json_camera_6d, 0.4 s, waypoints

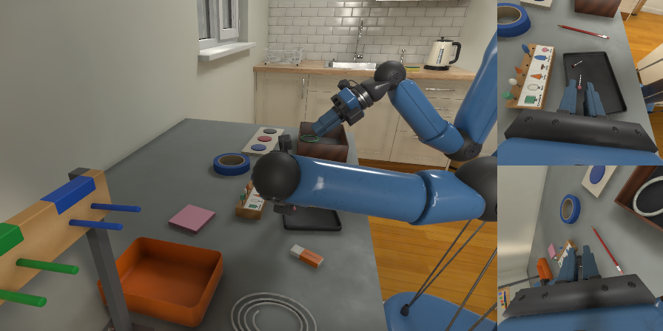R 194 -100 820, -76 59 27, 55 38 75, 14. L 99 73 660, 25 25 93, 94 15 -30, 18. Camera 409, 0 -90 -44
{"right": {"position": [0.194, -0.100, 0.820], "rotation": [-0.339, -0.715, 0.611, 0.550, 0.376, 0.746], "gripper": 0.014}, "left": {"position": [0.099, 0.073, 0.660], "rotation": [0.220, -0.955, 0.199, 0.942, 0.155, -0.297], "gripper": 0.018}}

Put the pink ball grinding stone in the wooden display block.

{"right": {"position": [0.194, -0.101, 0.820], "rotation": [-0.338, -0.715, 0.611, 0.549, 0.377, 0.746], "gripper": 0.014}, "left": {"position": [0.101, 0.079, 0.667], "rotation": [0.212, -0.958, 0.191, 0.942, 0.149, -0.300], "gripper": 0.018}}
